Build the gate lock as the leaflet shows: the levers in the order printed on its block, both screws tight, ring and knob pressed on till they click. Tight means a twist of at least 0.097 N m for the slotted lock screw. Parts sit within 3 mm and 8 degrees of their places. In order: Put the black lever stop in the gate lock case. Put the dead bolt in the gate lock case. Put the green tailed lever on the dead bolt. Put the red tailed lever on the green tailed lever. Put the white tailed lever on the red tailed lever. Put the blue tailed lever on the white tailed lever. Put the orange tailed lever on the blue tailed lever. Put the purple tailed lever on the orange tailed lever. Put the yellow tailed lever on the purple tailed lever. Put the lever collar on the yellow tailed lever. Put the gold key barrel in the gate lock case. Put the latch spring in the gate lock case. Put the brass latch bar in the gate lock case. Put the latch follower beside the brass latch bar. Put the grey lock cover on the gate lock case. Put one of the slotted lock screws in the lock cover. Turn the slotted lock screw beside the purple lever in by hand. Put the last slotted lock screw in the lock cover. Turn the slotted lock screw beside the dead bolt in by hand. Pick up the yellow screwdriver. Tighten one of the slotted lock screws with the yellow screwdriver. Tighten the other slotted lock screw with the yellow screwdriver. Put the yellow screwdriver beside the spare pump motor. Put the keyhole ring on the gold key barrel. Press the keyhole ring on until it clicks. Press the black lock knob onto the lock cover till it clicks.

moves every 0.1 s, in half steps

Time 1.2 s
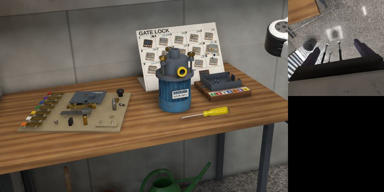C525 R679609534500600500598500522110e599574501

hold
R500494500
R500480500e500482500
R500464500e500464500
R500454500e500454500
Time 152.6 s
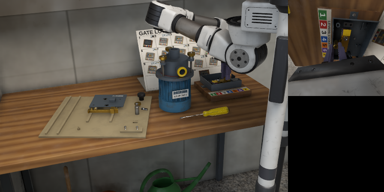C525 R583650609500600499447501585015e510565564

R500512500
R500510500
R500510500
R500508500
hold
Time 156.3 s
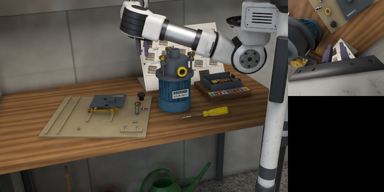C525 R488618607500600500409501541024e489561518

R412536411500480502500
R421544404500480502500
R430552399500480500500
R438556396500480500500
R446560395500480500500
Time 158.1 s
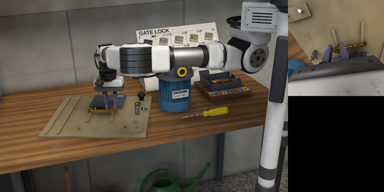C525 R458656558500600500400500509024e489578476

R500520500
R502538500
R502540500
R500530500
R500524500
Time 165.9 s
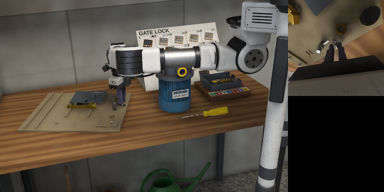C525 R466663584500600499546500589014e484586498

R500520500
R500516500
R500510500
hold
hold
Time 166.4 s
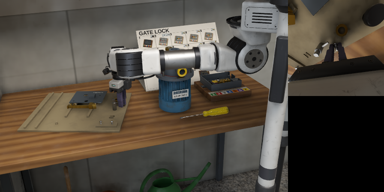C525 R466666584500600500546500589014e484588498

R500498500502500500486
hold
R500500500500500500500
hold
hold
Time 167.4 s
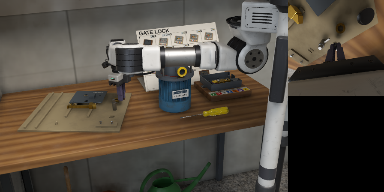C525 R466656584500600500545500589009e484584497

R506398517500496500500
R516394538500490500500
R529404565500484500500
R544420588500482498500
R561438598500480498500
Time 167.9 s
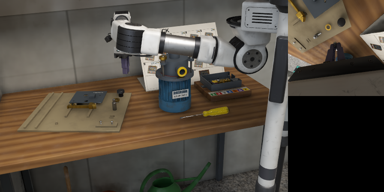C525 R474631600500600500534500594009e485571508

R573452598500478500500
R583466595500478500500
R589474593500480500500
R598486586500480500500
R605496577502478500500
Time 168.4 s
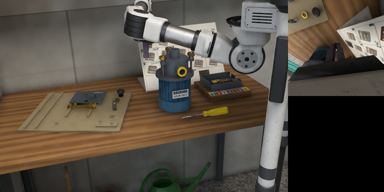C525 R498624624500600499515501599009e491566533

R614506562502478500500
R620516547500478500500
R624526530500478500500
R624534514500478500500
R622542496502478498500
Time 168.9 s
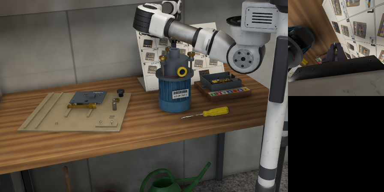C525 R530630634499600500494500600009e498565549

R621546482500480498500
R620548475500480498500
R616548473500480498500
R602546475500482500500
R582542479500486500500
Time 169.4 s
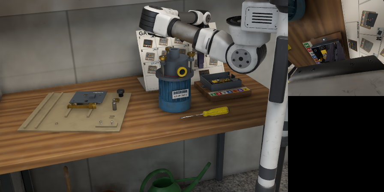C525 R560643627499600500477500597009e503568558

R549542488
R518540496500498498500
R502526500
hold
hold
hold
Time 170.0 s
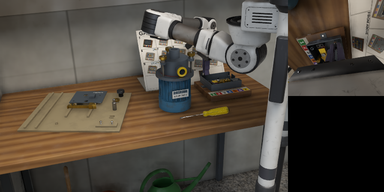C525 R564650626500600500475500597009e505571561

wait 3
R500502500
R500508498
R500512498
R500512498
R500510500
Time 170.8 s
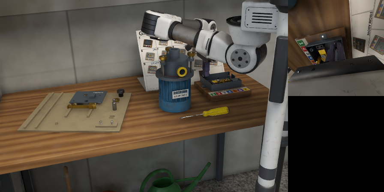C525 R564652626500600500475500597009e505572561

R500512500
R500512500
R500512500
R500510500
R500510500
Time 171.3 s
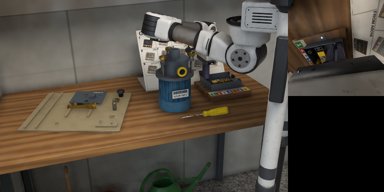C525 R564655626500600500475500597009e505574562

R500510500
R500512500
R500512500
R500512500
R500508500
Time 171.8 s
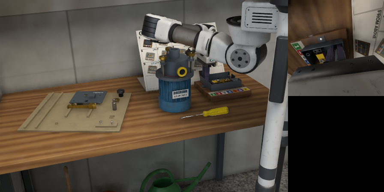C525 R564658626500600500475500597009e505575562

R500504500
hold
hold
R500500500500500500510
R500500500500500500505
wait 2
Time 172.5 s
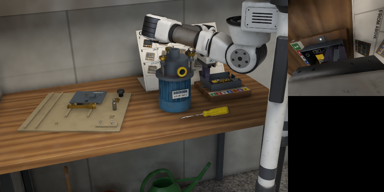C525 R564658626500600500475500597017e505576562

hold
hold
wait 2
R500476500
R500450500
R500434500
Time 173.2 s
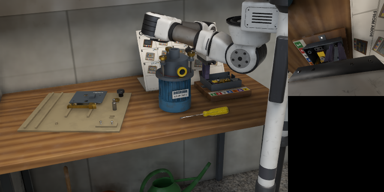C525 R564653626500600500475500597014e505573562

R492430503500500500506
R455436515500504500500
R413446528500506500500
R383458533500508500500
R373468530500508500500
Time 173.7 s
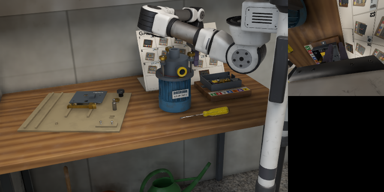C525 R548637631500600500479500598020e501567555

R367474519500508502500
R366478507500510502500
R364482493500510502500
R367490481500510500500
R369496466500508500500
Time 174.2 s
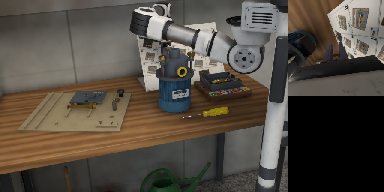C525 R512632631500600500487500599020e495567543

R372502456500508502500
R377508445500510502500
R380514437500510502500
R385518428500508500500
R389520424500508500500
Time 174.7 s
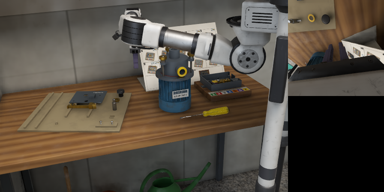C525 R479635616500600500496500600020e488571526

R391522422500508500500
R392524419500510502500
R394524417500510502500
R396524417498508500500
R394524417498508500500
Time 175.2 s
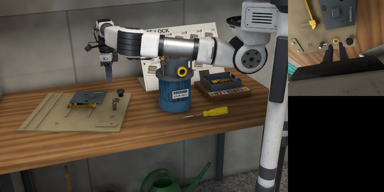C525 R454640596500600501504499600020e485575511

R396526419500508502500
R412534429500508502500
R431542445500506500500
R460548470
R487546491
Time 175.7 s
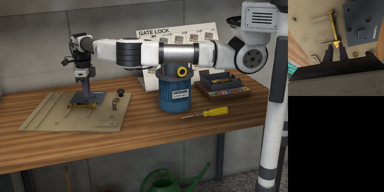C525 R430651577501600500510500599020e484582506

R500528502
R500508500
hold
hold
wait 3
R489516505
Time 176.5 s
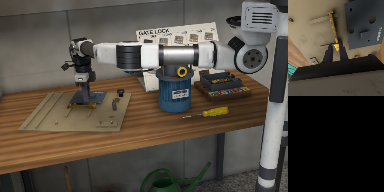C525 R430654577500600500510500599020e484584506

R479532508500502502500
R483534508
R491526505
R496522500
R498520500
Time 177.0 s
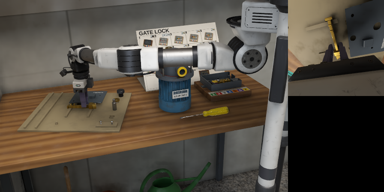C525 R427662579500600500511500599020e484589510

R498514500
R500504502
hold
R500498500500500500480
hold
hold
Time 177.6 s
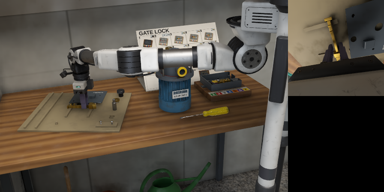C525 R427663579500600500511500599020e484589511

hold
hold
hold
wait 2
R500484500
R500462500
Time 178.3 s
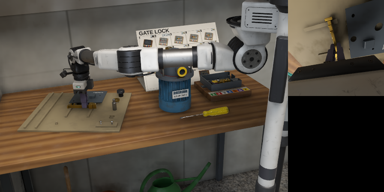C525 R427663579500600500511500599008e484589510

R502432500
R509414505
R537416528500498500500
R570434551498494498500
R592456568498494498500
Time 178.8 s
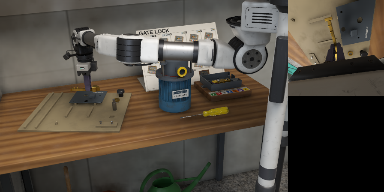C525 R434643584499600500509500600008e484578510

R601472575500492500500
R603480579502492500500
R603480579502492498500
R605478579500494498500
R607480577500494500500
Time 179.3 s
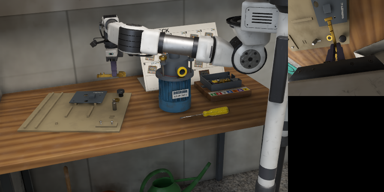C525 R459638603500600500502500600008e486573519

R609482574500492500500
R608482570500492498500
R612482566500492498500
R616486562500492500500
R621490553500492500500
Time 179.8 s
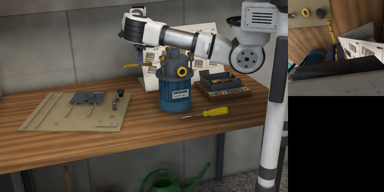C525 R491633624500600499494501600008e490569534

R622494547500494500500
R625498536502494500500
R628502530502492498500
R629508520500492498500
R630512514500492498500
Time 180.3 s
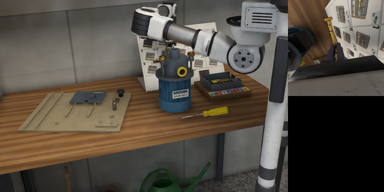C525 R525633633500600500487500599008e497568548

R629516506500492500500
R629518500500492500500
R630522493500492498500
R630524492500494498500
R628524490500494500500
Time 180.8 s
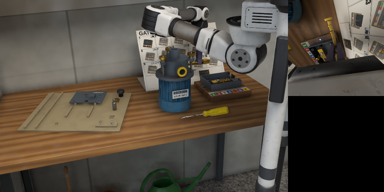C525 R560639633500600500480500598008e507568562

R626524492500492500500
R610524494
R590524494500496498500
R554530496
R520534500
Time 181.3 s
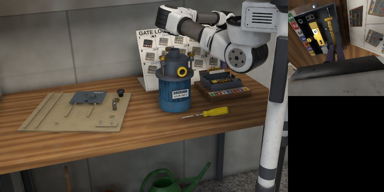C525 R586646632500600499475500597008e519571575

R502524502
R500508500
hold
hold
hold
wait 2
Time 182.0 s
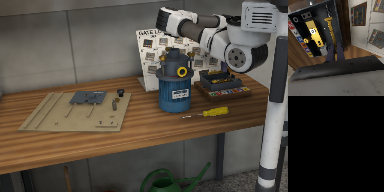C525 R586649632500600500475500597008e519573575

R498500500500498500500
R498504502502498498500
R498510502
R498510500
R500510500
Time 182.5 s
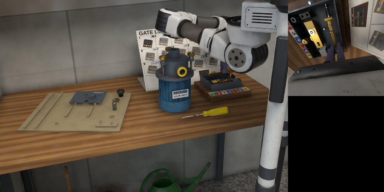C525 R586651632501600500475500597008e518574575

R500510500
R500510500
R500510500
R502510500
R502510500
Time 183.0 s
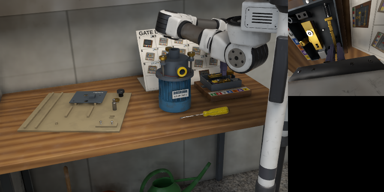C525 R586654632501600500475500597008e519575575

R500510500
R500510500
R500510500
R500510500
R500510500
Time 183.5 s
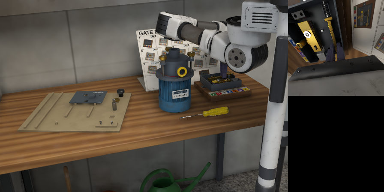C525 R586657632501600500475500597008e519577576

R500510500
R500508500
hold
hold
R500502500500500498510
R500502500500500498505
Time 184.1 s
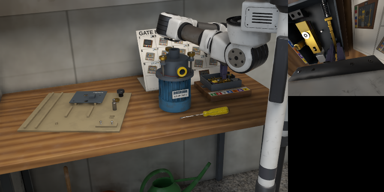C525 R586659632501600500475500597008e519578576

hold
hold
hold
hold
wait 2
R500476500
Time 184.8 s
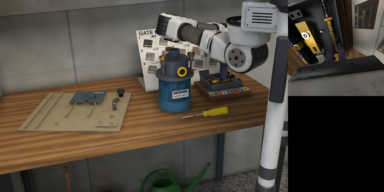C525 R586659632501600500475500597013e519578576

R500450500
R500434498
R494430499500500500511
R456438503
R412448508
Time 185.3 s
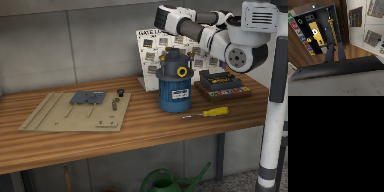C525 R583643632501600500475500597013e516570572

R380462509500502500500
R368474511
R364480509500502502500
R364482507
R364484503500502502500
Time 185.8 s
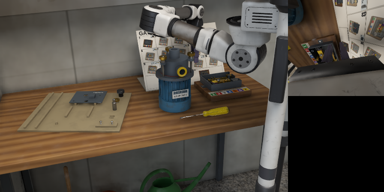C525 R548635635501600501476500597024e503567557

R363484499
R364486491498502500500
R365490485
R366494475500502502500
R367496465
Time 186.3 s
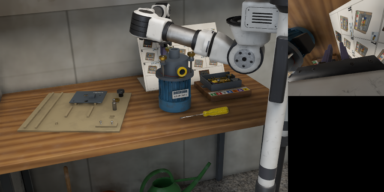C525 R512632631501600500478500598024e494568543

R370500452500502502500
R375504442
R383508429500502502500
R392512419
R403518408500502500500
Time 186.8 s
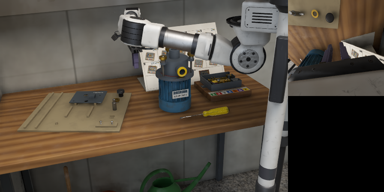C525 R479634614500600500480500598024e487570524

R412524397498502500500
R427530389498502502500
R441534384500502502500
R457536388500502500500
R471538399
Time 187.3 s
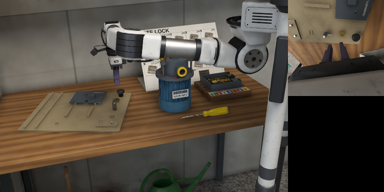C525 R461642585500600501482499598024e485573498

R484538431
R492532465
R497520488
hold
hold
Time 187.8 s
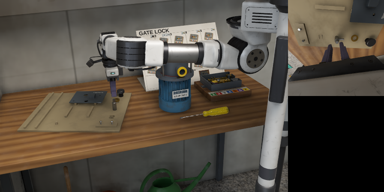C525 R459649575500600500482500598024e486576490

hold
R500500500
hold
R500500500500502500500
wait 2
R498516502
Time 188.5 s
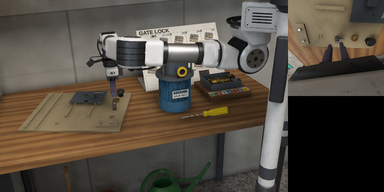C525 R459649575500600500483500598024e486576490

R497532506500502500500
R497534506
R498526504
R500520500
R500518500
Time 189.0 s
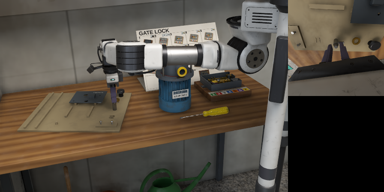C525 R459656576500600500484500599024e485580491

R500512500
hold
hold
R500500500500500500476
hold
hold
